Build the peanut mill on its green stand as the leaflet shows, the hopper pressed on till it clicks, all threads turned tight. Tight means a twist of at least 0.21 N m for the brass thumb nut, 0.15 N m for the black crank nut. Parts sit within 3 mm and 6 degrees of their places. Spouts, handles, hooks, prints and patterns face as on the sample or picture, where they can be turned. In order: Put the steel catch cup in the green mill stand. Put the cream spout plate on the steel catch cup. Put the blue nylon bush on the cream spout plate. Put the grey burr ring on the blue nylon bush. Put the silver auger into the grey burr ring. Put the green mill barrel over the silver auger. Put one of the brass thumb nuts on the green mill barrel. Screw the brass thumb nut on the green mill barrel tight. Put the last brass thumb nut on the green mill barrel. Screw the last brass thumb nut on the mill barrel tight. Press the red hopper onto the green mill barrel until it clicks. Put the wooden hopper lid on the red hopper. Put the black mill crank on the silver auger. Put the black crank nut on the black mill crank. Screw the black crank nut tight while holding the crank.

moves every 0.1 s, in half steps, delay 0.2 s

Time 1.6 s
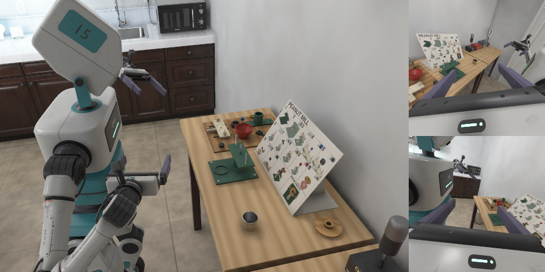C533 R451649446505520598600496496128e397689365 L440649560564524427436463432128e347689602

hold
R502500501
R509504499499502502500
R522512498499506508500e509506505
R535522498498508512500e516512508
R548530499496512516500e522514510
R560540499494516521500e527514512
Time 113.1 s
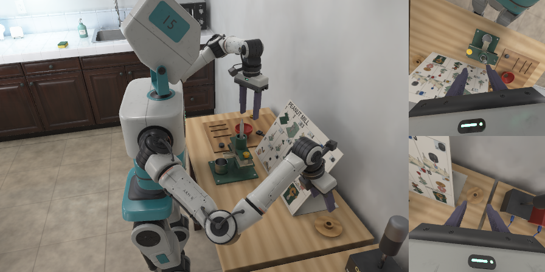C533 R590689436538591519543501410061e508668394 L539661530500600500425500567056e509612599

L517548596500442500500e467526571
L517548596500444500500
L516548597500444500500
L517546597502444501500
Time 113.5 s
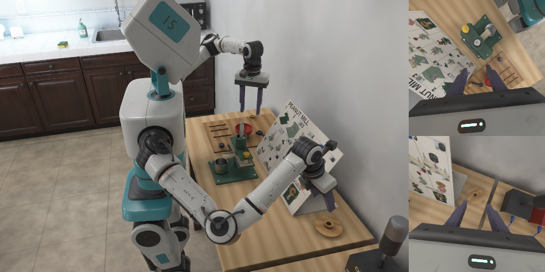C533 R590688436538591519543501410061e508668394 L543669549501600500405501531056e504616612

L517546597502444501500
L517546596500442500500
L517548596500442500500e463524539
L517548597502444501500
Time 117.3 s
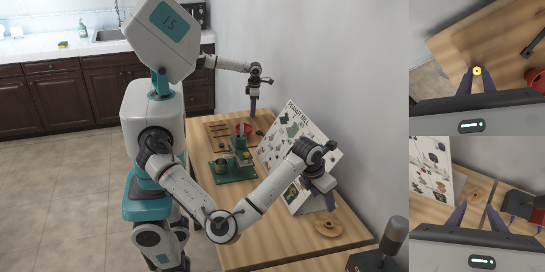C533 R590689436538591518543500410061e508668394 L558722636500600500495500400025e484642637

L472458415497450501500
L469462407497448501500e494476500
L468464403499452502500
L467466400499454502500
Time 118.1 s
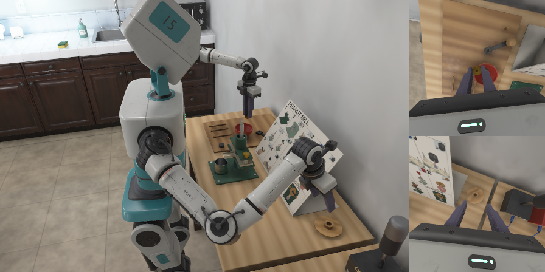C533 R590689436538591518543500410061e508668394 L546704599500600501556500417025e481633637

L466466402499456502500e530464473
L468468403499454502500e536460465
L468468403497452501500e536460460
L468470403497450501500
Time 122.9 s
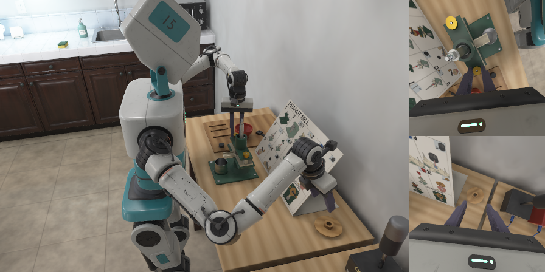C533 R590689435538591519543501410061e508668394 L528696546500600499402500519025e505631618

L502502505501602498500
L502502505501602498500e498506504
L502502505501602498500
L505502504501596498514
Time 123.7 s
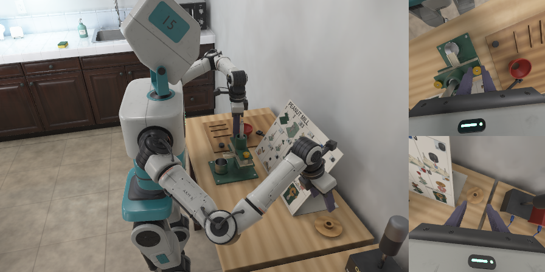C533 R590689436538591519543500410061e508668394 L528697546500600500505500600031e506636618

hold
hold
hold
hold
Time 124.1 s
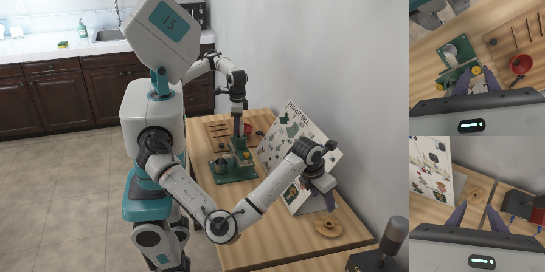C533 R590689436538591519543500410061e508668394 L528697547500600500511500599039e506636618

L500500500500458500500
L500500500500414500500e498488499
L500500500500398500500
L500498500500398500500
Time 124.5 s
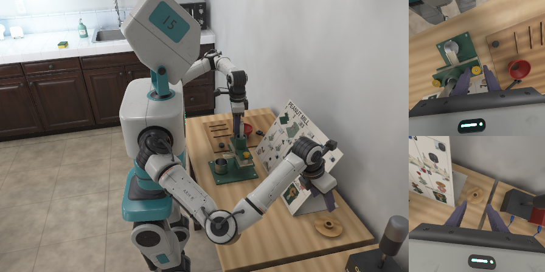C533 R590689436538591519543500410061e508668394 L528697547500600500489500599039e506636618

L500500500500398500500e496484500
L501500498500396500500
L501500498500396500500
L500500500500398500500
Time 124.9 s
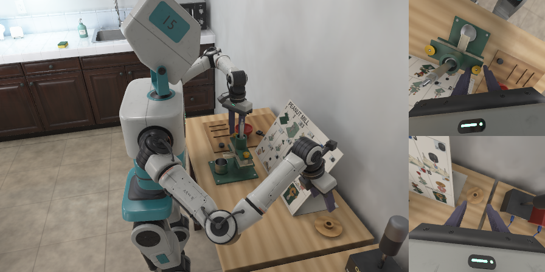C533 R590689436538591518543500410061e508668394 L528697547500600500423500563039e505633618

L502500501498398499500
L500500500498398499500e495486502
L500500500499398502500
L500500500499398502500
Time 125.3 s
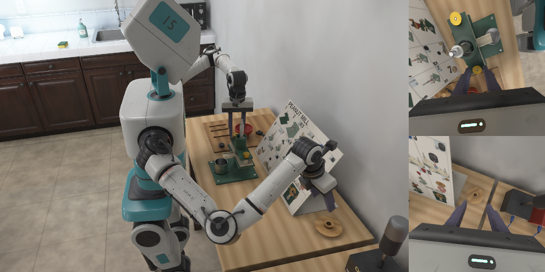C533 R590689436538591519543500410061e508668394 L529697546500600500400500491039e505631618

L500500500500396500500
L500500500500396500500e494482498
L500500500500398500500
L500500500500398500500
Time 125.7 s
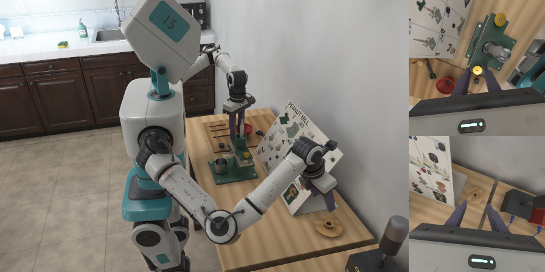C533 R590689436538591518543500410061e508668394 L529697547500600500435500424039e504629618

L500500500500398500500
L500500500500398500500
L500500500500398500500e494480498
L500500500500396500500
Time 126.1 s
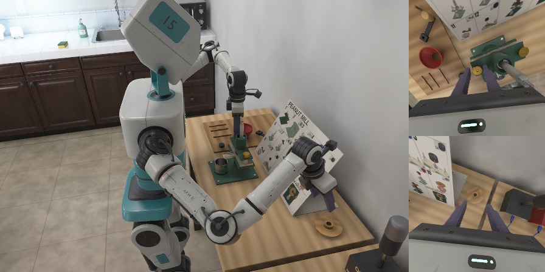C533 R590689436538591518543500410061e508668394 L529697547500600500507500400039e503625618

L499500502499396502500
L500500500499398502500
L500498500500398500500e496480494
L500498500500404500461
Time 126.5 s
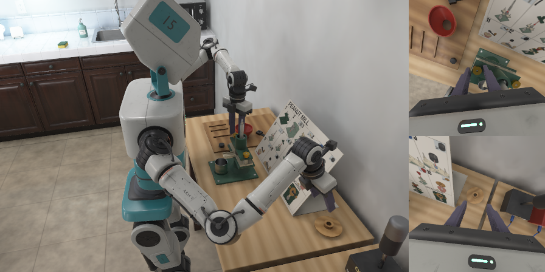C533 R590689436538591519543500410061e508668394 L529697547500600499575500434039e502622617

L500500500500434500500
L500502500500466500500
L500500500500486500500
hold
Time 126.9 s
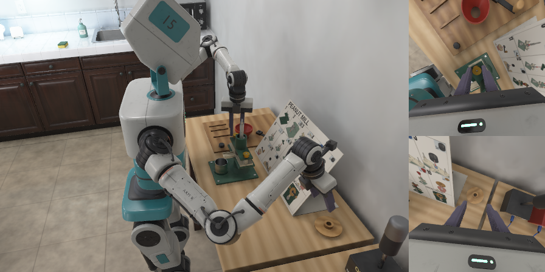C533 R590689436538591519543500410061e508668394 L528697547500600499599500486026e501619616

hold
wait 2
L501500498500546500500
L500500500500590500500
L500500500500604500500e504514502
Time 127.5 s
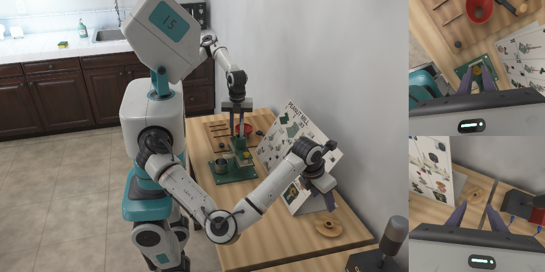C533 R590689436538591519543500410061e508668394 L528697547500600499599500490025e501618616

L500500500500606500500
L500500500500606500500
L498500499500606500500
L497500501500606500500e503512503
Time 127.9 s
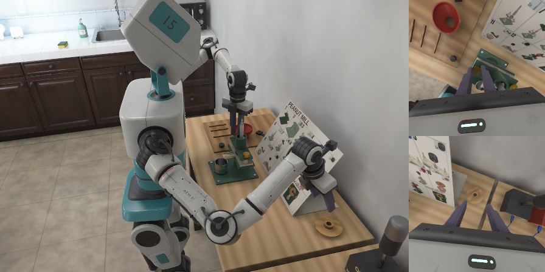C533 R590689435538591518543500410061e508668394 L529697546500600500560500420025e503623617

L497500501500606500500
L497500503500606500500
L498500504500606500500
L498500504500606500500e500510504
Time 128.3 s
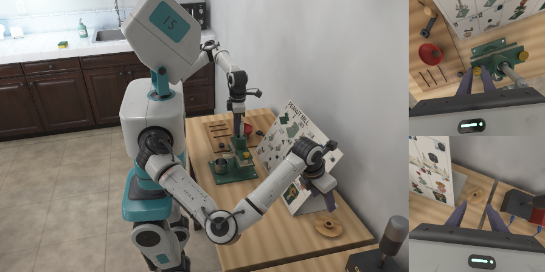C533 R590689435538591519543501410061e508668394 L529697546500600500485500401025e504626617

L498500504500606500500
L498500506500606500500
L500500506500606500500
L500500506501606498500
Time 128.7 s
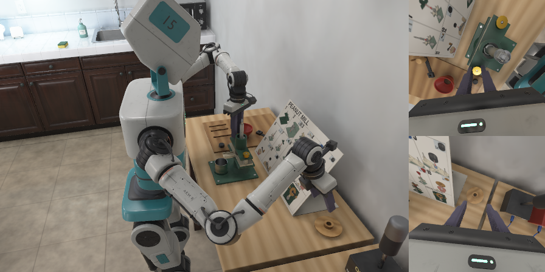C533 R590689435538591519543501410061e508668394 L529697546500600499418500442025e505629618

L500500506501606498500e499506502
L501500507503606499500
L501500507503606499500
L501500507503606499500
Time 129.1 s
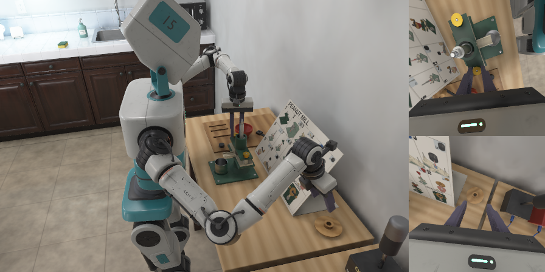C533 R590689435538591519543501410061e508668394 L528697546500600498400500509025e505631618

L504500506501604498500
L504500506501604498500e503508499
L504500506502606496500
L505500504502606496500
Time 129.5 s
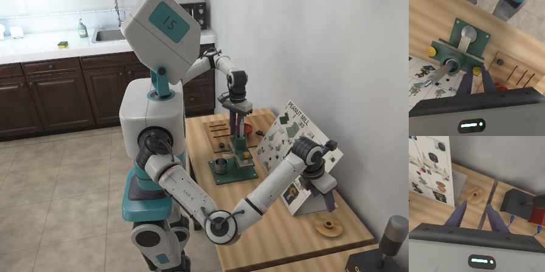C533 R590689435538591519543501410061e508668394 L528697546499600499436500577025e506635618

L505500504502606496500e498504504
L505500504499606497500
L506500502499606497500
L506500502499606497500
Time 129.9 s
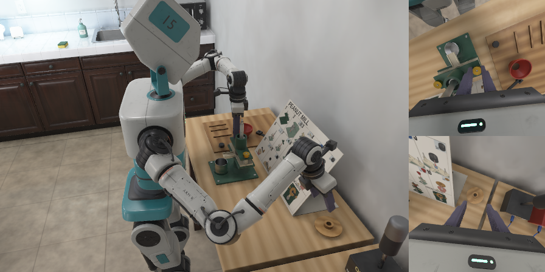C533 R590689436538591519543500410061e508668394 L528697546499600500511500599025e506636618

L504500502499598497514
L504500502499568497500
L504500500501534498500e499496502
L504500500501512498500
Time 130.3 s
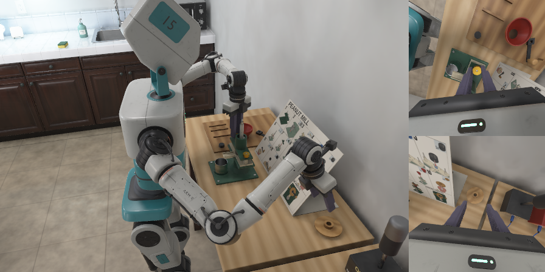C533 R590689436538591519543500410061e508668394 L528697547500600500578501563025e507639618

hold
L500502500
hold
hold
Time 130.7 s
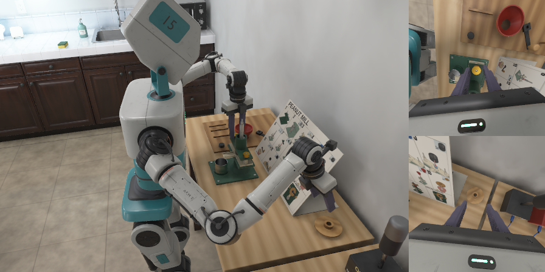C533 R590689436538591519543500410061e508668394 L529697547500600500587500550039e507639618

hold
L500500500500454500500
L500500500499408502500
L500500500499390502500
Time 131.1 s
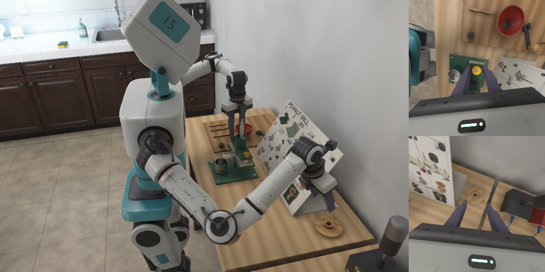C533 R590689436538591519543500410061e508668394 L529697547500600500586500550039e507639618

L500500500500390500500e497488503
L500498500500390500500
L500498500500390500500
L500500500500388500500e497488501
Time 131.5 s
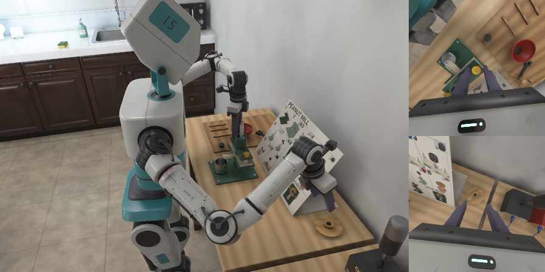C533 R590689436538591519543500410061e508668394 L529697547500600500529500596039e506637618

L500500500500388500500
L500500500500390500500e496482500
L500500500500390500500
L500498500500388500500
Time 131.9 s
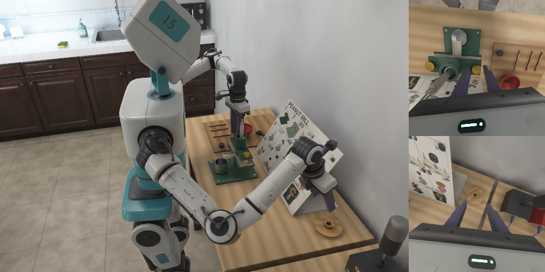C533 R590689436538591519543500410061e508668394 L529697547500600500448500585039e506634618

L500500500497388501500
L500500500498390499500
L500500500500390500500e496482498
L498500499500390500500
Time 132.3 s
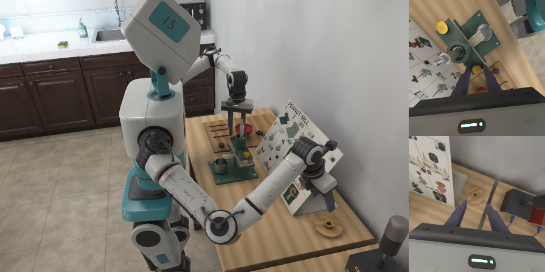C533 R590689436538591519543500410061e508668394 L529697547500600500402500519039e505632618

L500500500500388500500
L500500500499388502500
L500500500500390500500e496484498
L500500500500390500500
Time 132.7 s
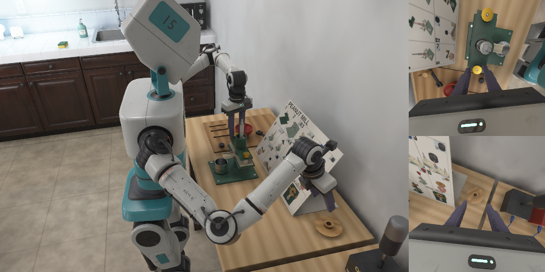C533 R590689436538591519543500410061e508668394 L528697547500600500420500440039e504629618

L500500500500390500500
L502500501500388500500e494480498
L500500500500388500500
L500498500500390500500
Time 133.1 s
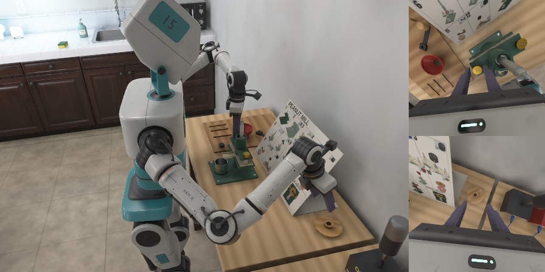C533 R590689436538591519543500410061e508668394 L528697547500600500491500400039e503626618

L500500500500390500500
L501500498500390500500e495480496
L500500500499396502461
L500498500500428500500
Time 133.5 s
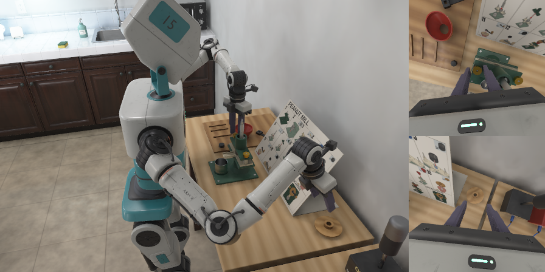C533 R590689436538591519543500410061e508668394 L529697547500600500568499427039e502622617

L500500500500464500500
L500500500500488500500
hold
L500500500500500500500
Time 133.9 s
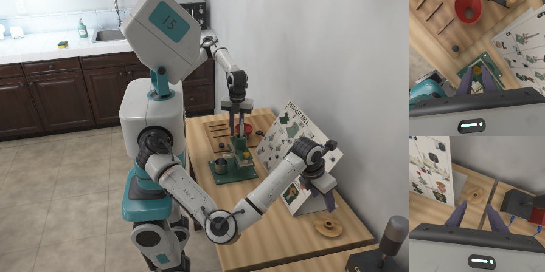C533 R590689436538591518543500410061e508668394 L528697547500600500596500473025e502619616

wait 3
L500500500500546500500
L500500500500592500500
L500500500500610500500e503512503
L500500500500610500500
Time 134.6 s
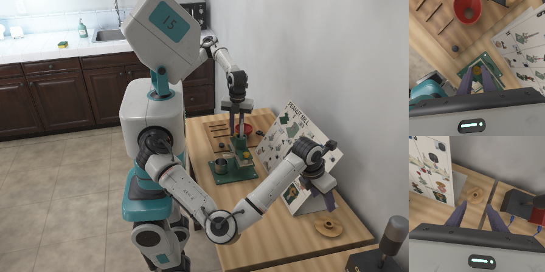C533 R590689436538591519543500410061e508668394 L529697547500600500592500461025e502620617

L500500500500610500500
L497500501500612500500
L497500501500612500500
L498500504500610500500e500510504
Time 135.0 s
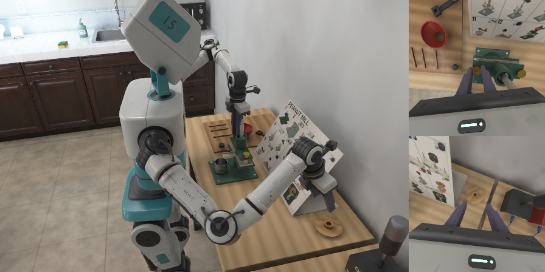C533 R590689435538591519543500410061e508668394 L529697546500600500534500406025e503624617

L498500504500610500500
L498500504500612500500
L498500504500612500500
L498500506500610500500
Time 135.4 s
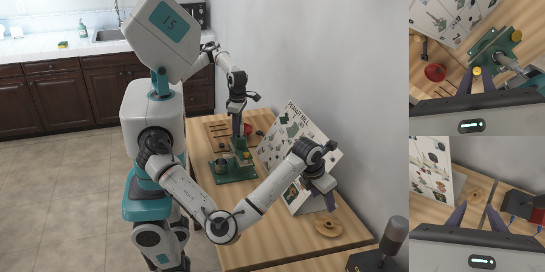C533 R590689435538591519543501410061e508668394 L529697546500600500453500412025e504627617

L500500506500610500500e501512503
L500500506501610498500
L501500507501610498500
L501500507501610498500e500506500
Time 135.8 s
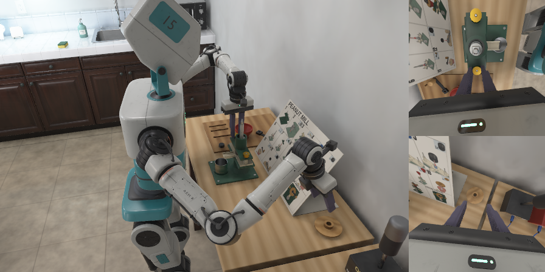C533 R590689435538591519543501410061e508668394 L528697546500600499403500476025e505631618

L501500507503612499500
L502500505501612498500
L504500506501610498500
L504500506502610496500
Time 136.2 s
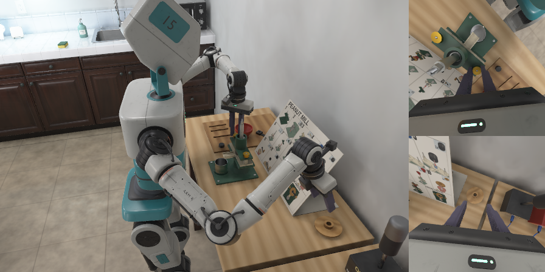C533 R590689435538591519543501410061e508668394 L528697546499600499424500564025e505634618

L504500506502610496500e501510503
L505500504499610497500
L505500504501610498500e498504504
L505500504499610497500
